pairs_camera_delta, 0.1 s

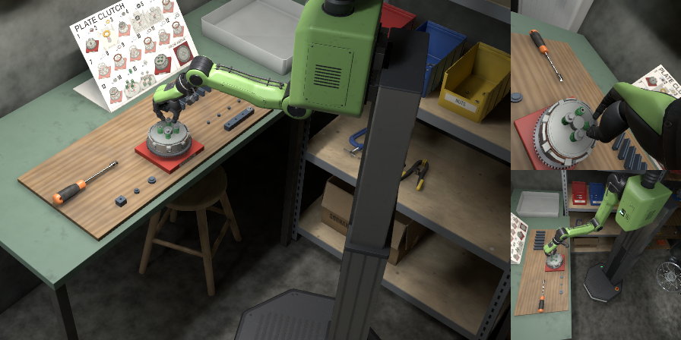R -259 -155 2100, -1 65 76, -97 -20 16, 10, tips 16 29 125, 16 63 125, 7 44 76, -10 41 68. Base. Camera 2317, 4 -73 -69

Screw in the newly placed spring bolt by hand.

position x=+0 y=+0 z=+0 rotation rx=+0.0 ry=+0.1 rz=+0.2 grip=+1 thumb thumb_x=-10 thumb_y=+1 thumb_z=+0 index index_x=+8 index_y=-1 index_z=+0 middle middle_x=+0 middle_y=+0 middle_z=+0 ring ring_x=+0 ring_y=+0 ring_z=-1 | base forward=+0 left=+0 turn_left=+0.0
